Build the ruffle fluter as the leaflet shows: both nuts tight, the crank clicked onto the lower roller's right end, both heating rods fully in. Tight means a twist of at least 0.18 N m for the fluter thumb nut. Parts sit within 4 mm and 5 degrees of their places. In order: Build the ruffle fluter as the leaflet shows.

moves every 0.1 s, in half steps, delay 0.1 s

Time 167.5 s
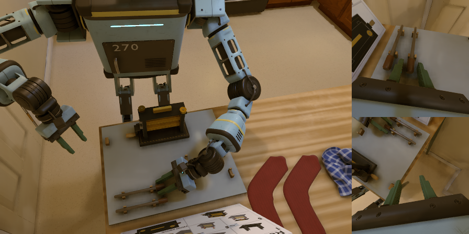C554 R428677345537590478447500415044e341625394 L494715325419553475477510597034e573669405

L500500500500500500466
L500502500
hold
hold
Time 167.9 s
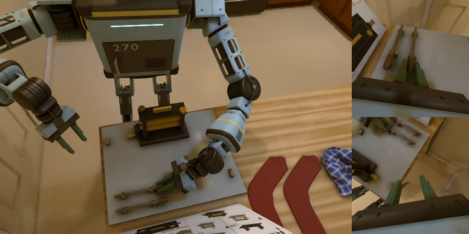C554 R428677345537590478447500415044e341625394 L494715325419553475477510597017e573669405

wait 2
L500486500
L503468501
L519456504
L537458511
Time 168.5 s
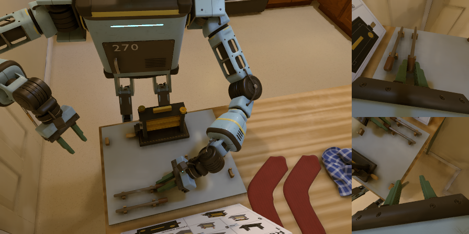C554 R428677345537590478447500415044e341625394 L494712325419554475477510597017e575667405

L562460521
L582464528
L594464532e563470546
L595462534
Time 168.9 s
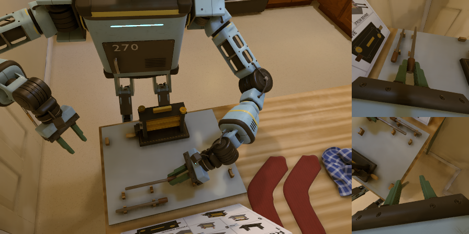C554 R428677345537590478447501415044e341625394 L507703329420554475476510597017e586663411

L596462531
L595466534
L595464534
L595464536
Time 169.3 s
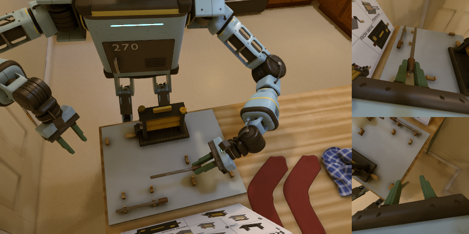C554 R428677345537590478447501415044e341625394 L528695336419554475477510597017e598656422

L593470545
L588476556
L578486568500502500500
L567496579
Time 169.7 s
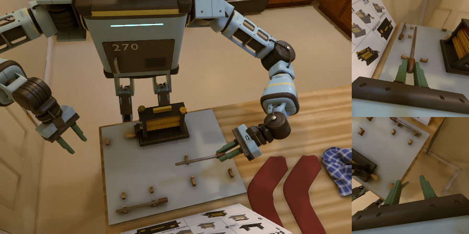C554 R428677345537590478447501415044e341625394 L548689346419554475477510597017e607649435

L548508591
L532518599
L516528601
L505534601501500502500
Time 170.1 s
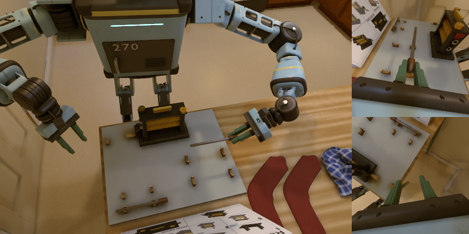C554 R428677345537590478447500415044e341625394 L559690365419554475477510597017e614639452

L496538600
L493540597
L492540595
L491536587
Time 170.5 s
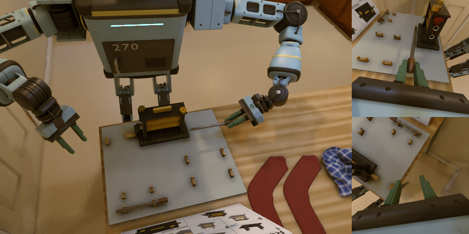C554 R428677345537590478447500415044e341625394 L559698387419553475477510597017e616625463

L493528569
L495520549
L498510527
hold
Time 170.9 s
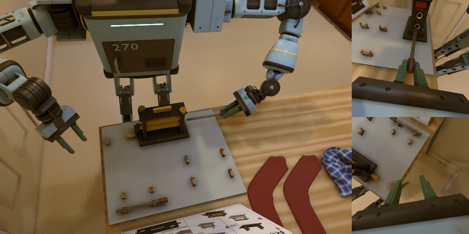C554 R428677345537590478447500415044e341625394 L558704403419553475477510597017e616618466

hold
hold
L494500496
L489500494
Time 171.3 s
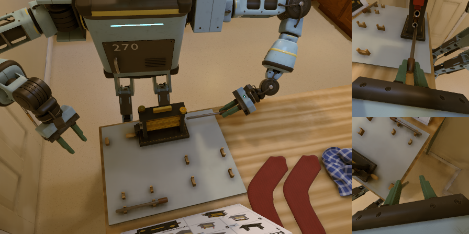C554 R428677345537590478447500415044e341625394 L558704404419553476477509597017e616617466

L485500495500498500500
L485500495
L485500495
L488500496
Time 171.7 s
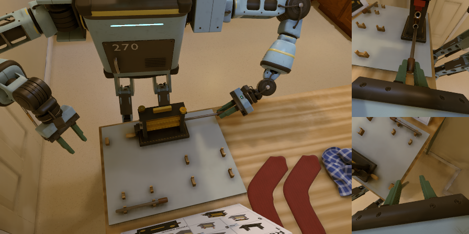C554 R428677345537590478447500415044e341625394 L555705403419553475476509597017e616618466

L486500497
L486500497
hold
hold
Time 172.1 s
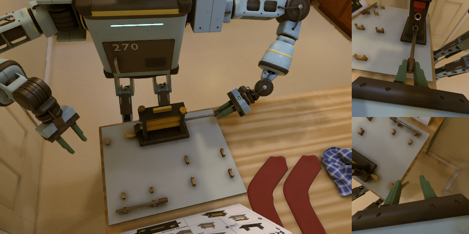C554 R428677345537590478447500415044e341625394 L552705402419553475476509597017e616620466

hold
L481500496
L462500491
L447500486
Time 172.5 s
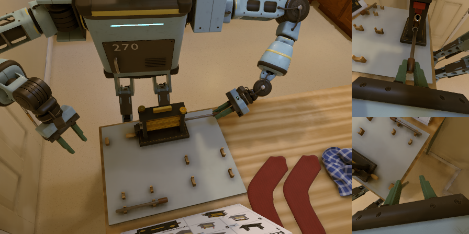C554 R428677345537590478447500415044e341625394 L549705401419553475476509597017e616621466

L438498485
L434498485
L433500483
L435500482e494546479
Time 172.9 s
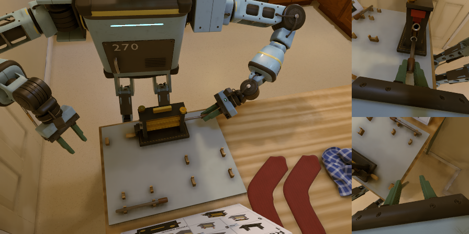C554 R428677345536590478447500415044e341625394 L536705398419553475476509597017e616629464

L436500484e494542472
L443498486
L453498488
L467498493
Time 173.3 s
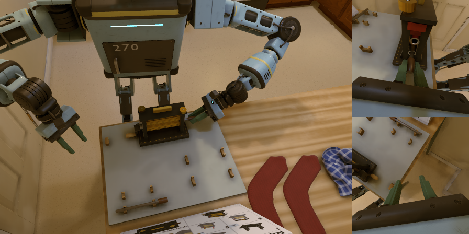C554 R428677345537590478447500415044e341625394 L523704395419553475476509597017e614639459

L481500496
L488500496
L489500498
L490500497
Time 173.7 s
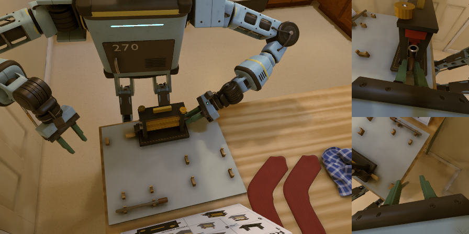C554 R428677345536590478447500415044e341625394 L519704394419553475476509597017e613642456

hold
hold
L493500498
L496500500498500501510
hold
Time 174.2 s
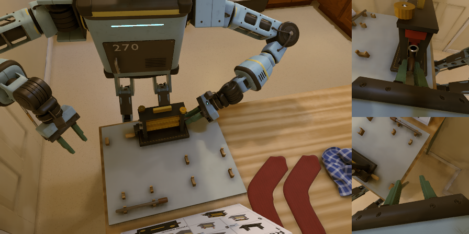C554 R428677345536590478447500415044e341625394 L519704394419554475476510597019e613642456

hold
hold
L504498500
L514492503
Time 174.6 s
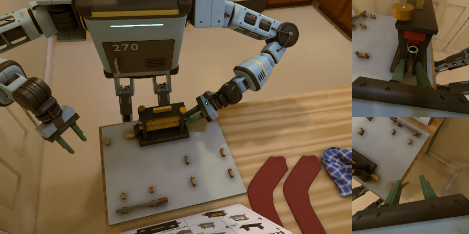C554 R428677345537590478447500415044e341625394 L518704394419553475476510597027e613643456

L524482508500500500507
L530468505
L529452502503500501500
L524432491
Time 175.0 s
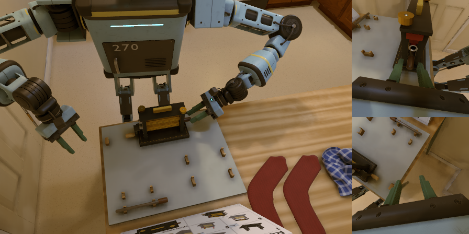C554 R428677345537590478447500415044e341625394 L524699395419553475476510597034e615637459

L517418478
L509416462503500501500
L499426447
L487460428503502501500
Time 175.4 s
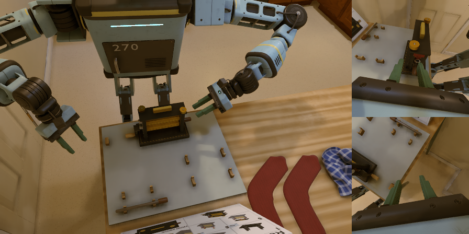C554 R428677345537590478447500415044e341625394 L527682388419553475476508597034e616628460

L474494411504502500500
L468520407504500500500e473578414
R500500500 L464530409
L465534411501500502500
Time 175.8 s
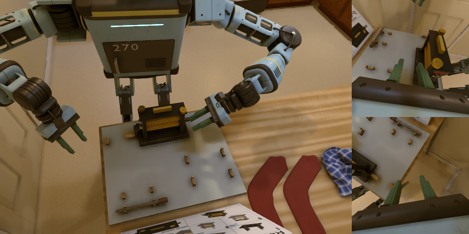C554 R428677345536590478447500415044e341625394 L521682370419554478477505597034e612642446

L465536411503500501500
L465536411
L465536411502498499500
L465536411503498501500
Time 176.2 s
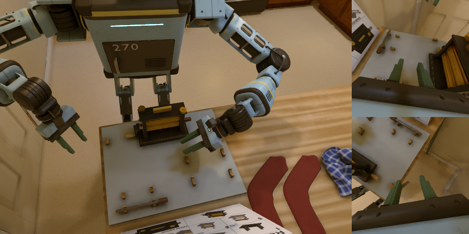C554 R428677345536590478447500415044e341625394 L513689350418553479477503597034e602655428

L466534412
L466534412502500499500
L466536412
L467534414502498499500
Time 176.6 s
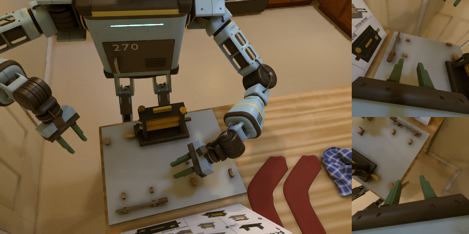C554 R428677345536590478447500415044e341625394 L505697331418553481478501597034e587661412

L471532421502498499500
L477526436
L484518453
L492510475500498500500
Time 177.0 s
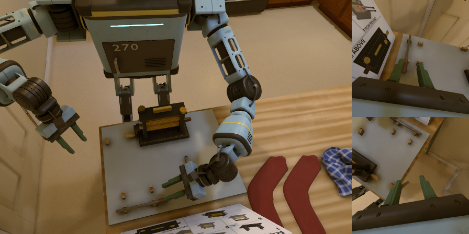C554 R428677345536590478447500415044e341625394 L499703315418554481478500597034e571663399

hold
hold
hold
L497514499
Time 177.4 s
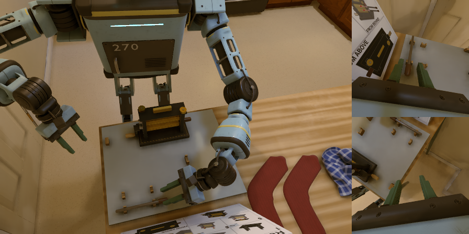C554 R428677345537590478447500415044e341625394 L499704314418554481477500597034e567662397

L496528500
L494536500
L495536498
L495534498
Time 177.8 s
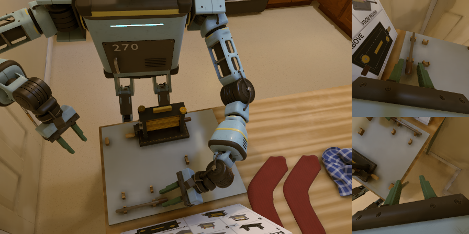C554 R428677345537590478447500415044e341625394 L498710313418554481477500597034e565664396

L496528500
L497518499
hold
hold
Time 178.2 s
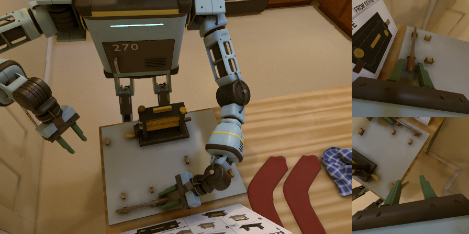C554 R428677345537590478447500415044e341625394 L497715313418554481477500597034e561666396

L500500500500500500466
L500502500
hold
hold
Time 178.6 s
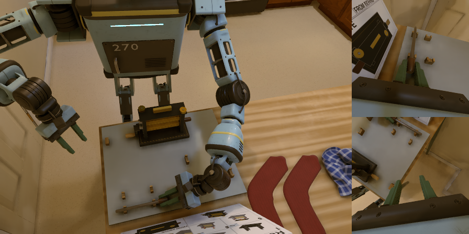C554 R428677345537590478447500415044e341625394 L497715313418553481477500597017e561666396

hold
hold
L501486502
L504468505
L510456515
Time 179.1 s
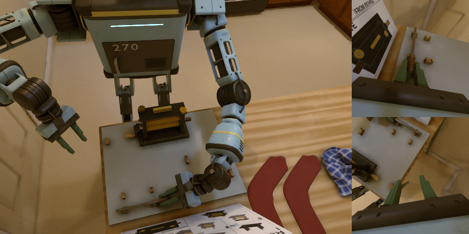C554 R428677345537590478447501415044e341625394 L497713313418554481477499597017e561666396

L521456531
L536458553
L547460572
L553462582e590482566
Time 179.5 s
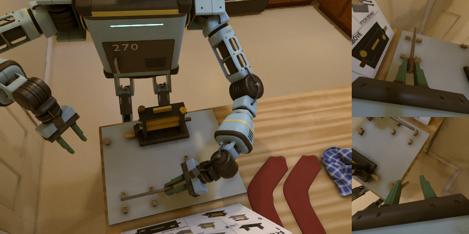C554 R428677345537590478447501415044e341625394 L503704322418554480476500597017e574664402

L556460583e587476569
L556460583
L554462584
L556458583
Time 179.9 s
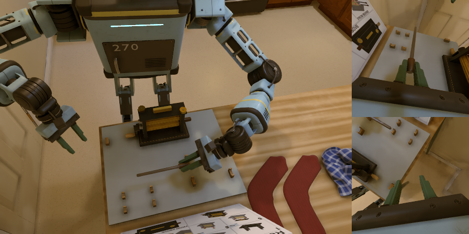C554 R428677345537590478447501415044e341625394 L515695340418554480476500597017e593660417

L556460583
L556460583
L556460583
L556460583
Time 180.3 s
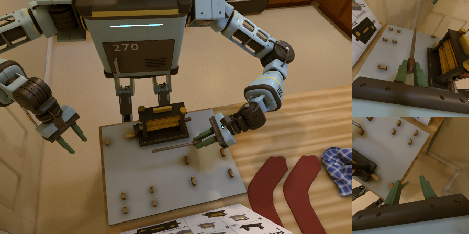C554 R428677345537590478447501415044e341625394 L527687358418554480476500597017e606651435

L556460583
L556460583
L556460583
L556460583
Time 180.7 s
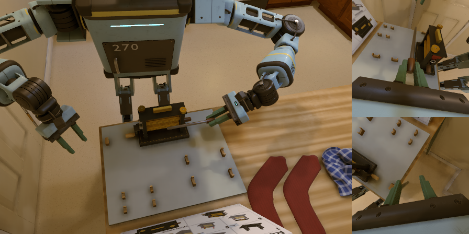C554 R428677345537590478447501415044e341625394 L539678377418554480476499597017e615635454

L555462581
L558474583e488384569
L558492583
L548530569
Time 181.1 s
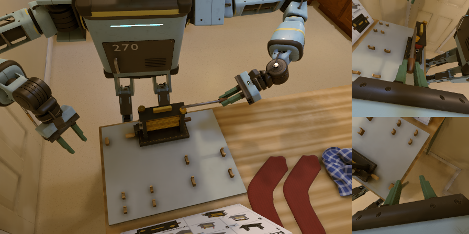C554 R428677345537590478447501415044e341625394 L552672395418554481476499597017e615609470

L534570549
L521588526
L508586510
L501570502
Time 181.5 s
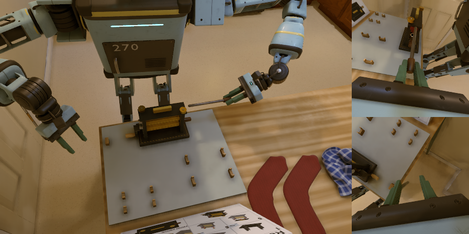C554 R428677345537590478447500415044e341625394 L558686404417553481477499597017e614606473

L500548500
L500524500
L500508500
hold
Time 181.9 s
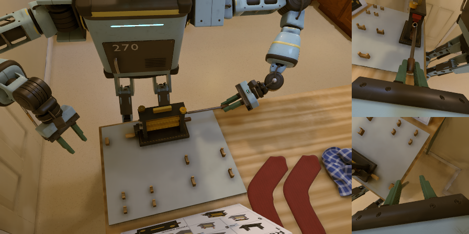C554 R428677345537590478447500415044e341625394 L558695404418553481477499597017e616613470

hold
L494498496
L491498493
L489500494
L487500494
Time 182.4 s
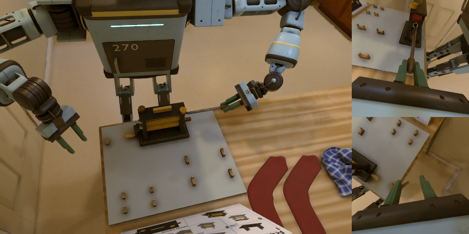C554 R428677345537590478447500415044e341625394 L557695403418553481477499597017e616614469

L485500495
L485500495
L486500497
L488498496
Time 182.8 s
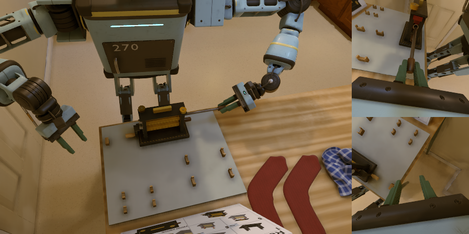C554 R428677345537590478447500415044e341625394 L554695402418553481477499597017e616615469

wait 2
L500500500
hold
L497500499
L481500496
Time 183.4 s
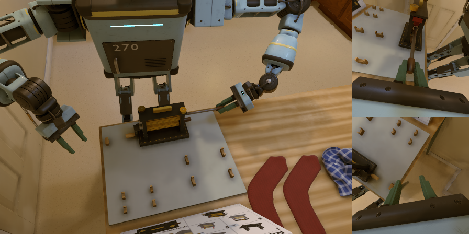C554 R428677345537590478447500415044e341625394 L552695402418553481477499597017e616616468

L465500492
L448500488
L438500483
L433500483
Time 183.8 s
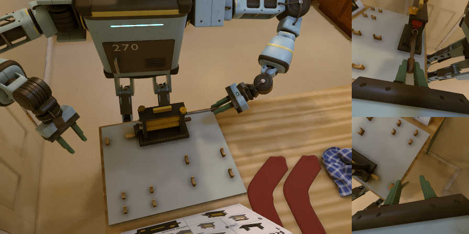C554 R428677345536590478447500415044e341625394 L545695400418553481477499597017e616619467

L433500483
L433498483
L433498483
L443498486
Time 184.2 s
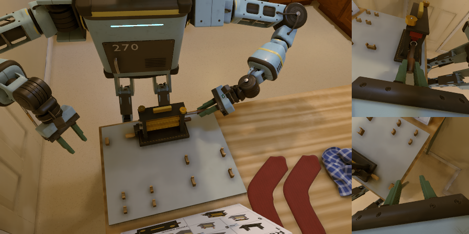C554 R428677345536590478447500415044e341625394 L531695397418554481477499597017e616629462

L455498490
L471500492
L481500496500500500500
L487500499
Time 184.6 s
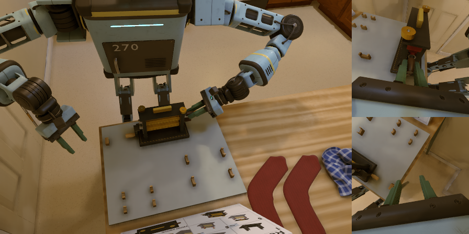C554 R428677345536590478447500415044e341625394 L521695394418554481477499597017e615636457

L489498498
L493500498
hold
hold
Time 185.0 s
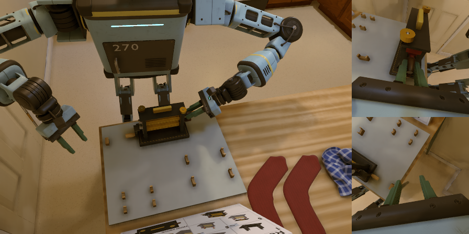C554 R428677345536590478448500415044e341625394 L519695394418554481477499597017e615638456

L496500500
L497500499500500500510
hold
hold
hold
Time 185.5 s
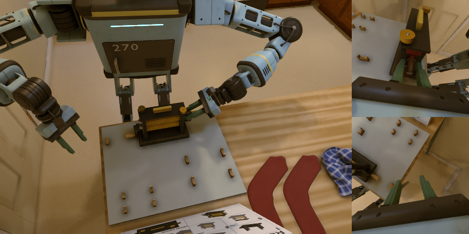C554 R428677345537590478447500415044e341625394 L518695394418554481477499597027e614638455

L504498500
L514492503
L524482508500500500533
L535472508
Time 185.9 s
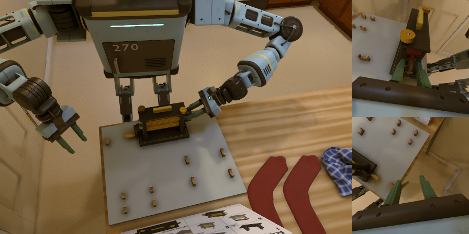C554 R428677345537590478447500415044e341625394 L520694394418554481477499597027e615637456

L541462506
L546446502
L551430499
L555422498
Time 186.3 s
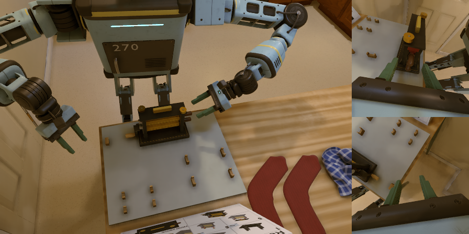C554 R428677345537590478447500415044e341625394 L529686395418554480476499597060e616625462

L555420498
L552424497
L546434497e492464535
L535448497e493478522
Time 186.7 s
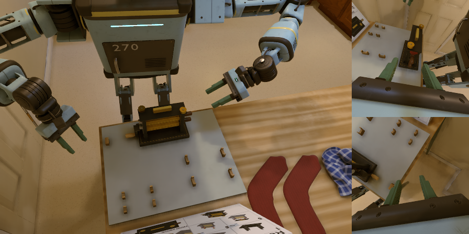C554 R428677345537590478447500415044e341625394 L540669394418554480476500597060e616611470

L525464499e495486515
L513482499
hold
hold
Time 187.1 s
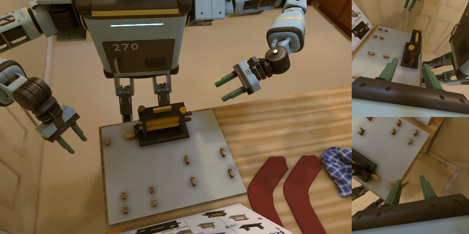C554 R428678345536591478447501415044e341625394 L546661394418554481477499597060e615607474

hold
hold
hold
hold
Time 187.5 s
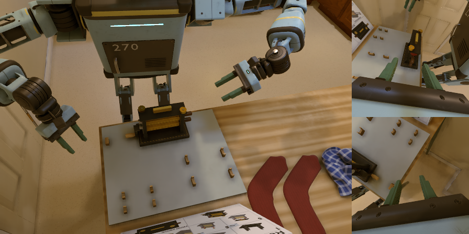C554 R428677345537590478447500415044e341625394 L546660394418554481477499597060e615607474

hold
hold
hold
hold
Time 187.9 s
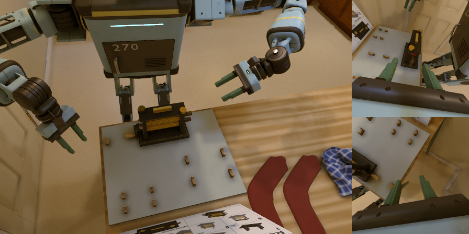C554 R428677345537590478447500415044e341625394 L546660394418554481477499597060e615607474

done
